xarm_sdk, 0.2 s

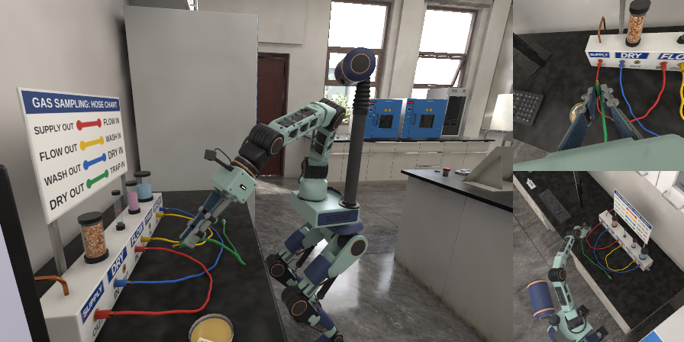R 599 496 180, 66 20 -72, 28 -96 -1, 14. Base. Camera 589 999 456, -25 -93 -25, -97 26 2
arm.set_servo_cartesian([599.3, 496.4, 179.7, -179.2, -43.8, 15.6])
arm.set_gripper_position(84)
base.move(0.0, 0.0, 0.0)

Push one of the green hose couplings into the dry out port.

arm.set_servo_cartesian([577.2, 451.9, 157.7, -179.9, -43.4, 12.2])
arm.set_gripper_position(0)
base.move(0.1, 0.0, 0.0)
